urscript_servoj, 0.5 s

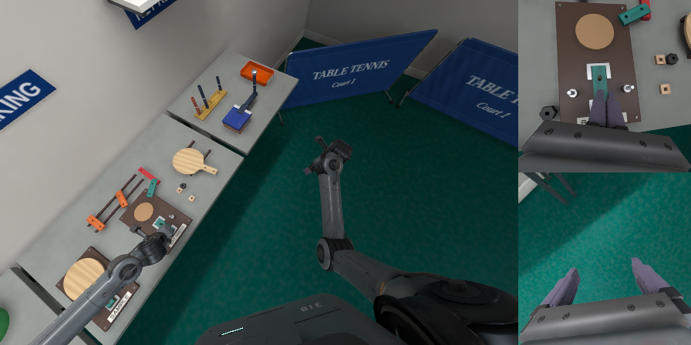R joints 8 -3 16 94 33 -94 109, 472 -356 95, 17 9 -98, 37 -93 -2, 94. L joints -7 65 -41 116 -14 -58 -72, 358 380 69, 44 23 -87, 51 -86 3, 7. Torso joints 577. Base. Camera 214 -14 864, 35 -9 -93, -24 -97 0
servoj([0.1367, -0.0603, 0.2865, 1.6483, 0.5795, -1.6388, 1.9095]) # right
rq_move(0) # right
servoj([-0.1206, 1.1376, -0.7134, 2.0171, -0.2391, -1.0201, -1.2520]) # left
rq_move(237) # left
set_torso([0.577])
set_base([0.000, 0.000, 0.0000])

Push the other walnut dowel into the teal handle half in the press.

servoj([-0.1177, 1.1312, -0.7262, 2.0060, -0.2148, -1.0147, -1.2708]) # left
rq_move(255) # left
set_base([0.000, 0.000, 0.0004])
